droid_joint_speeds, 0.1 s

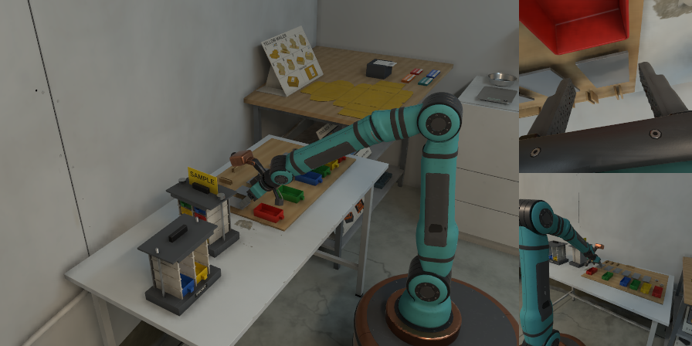R joints 10 0 123 -26 17 33, 726 -147 55, 62 -24 -74, 36 93 0, 68. Base. Camera 350 1400 1045, 18 -86 -48, -98 -20 -2

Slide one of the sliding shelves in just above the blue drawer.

[-0.01, 0.11, 0.05, -0.46, -0.15, 0.50, 0.38, 0.000, 0.000, 0.00]
